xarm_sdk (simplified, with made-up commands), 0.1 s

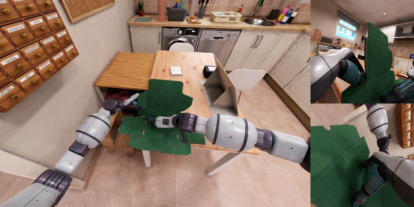R 630 -10 761, 59 4 -81, 1 100 5, 117, tips 21 -12 152, 30 121 156, 6 130 155. L 727 91 817, -3 -85 -53, -80 34 -49, 0, tips 32 -51 151, 24 -76 155, 9 -54 93. Base. Head 4 48. Camera 197 5 1426, 67 5 -74, 7 -100 0
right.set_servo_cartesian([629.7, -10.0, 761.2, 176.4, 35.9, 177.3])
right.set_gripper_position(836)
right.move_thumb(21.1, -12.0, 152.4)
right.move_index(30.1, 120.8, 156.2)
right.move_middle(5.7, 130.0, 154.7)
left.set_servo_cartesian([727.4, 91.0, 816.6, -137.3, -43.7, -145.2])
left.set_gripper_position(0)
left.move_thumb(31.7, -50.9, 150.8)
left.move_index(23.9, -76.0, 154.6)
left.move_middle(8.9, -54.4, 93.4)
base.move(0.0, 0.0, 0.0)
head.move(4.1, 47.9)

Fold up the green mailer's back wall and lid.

right.set_servo_cartesian([633.7, -9.9, 749.9, 175.3, 35.5, 177.0])
right.set_gripper_position(730)
right.move_thumb(29.1, 1.0, 155.4)
right.move_index(32.1, 126.8, 154.2)
right.move_middle(5.8, 129.6, 154.6)
left.set_servo_cartesian([717.6, 87.3, 800.5, -132.1, -36.7, -154.1])
left.set_gripper_position(259)
left.move_thumb(12.6, -7.9, 153.8)
left.move_index(23.6, -75.2, 154.9)
left.move_middle(8.9, -54.4, 93.5)
base.move(0.0, -0.1, 0.0)
head.move(4.2, 47.9)
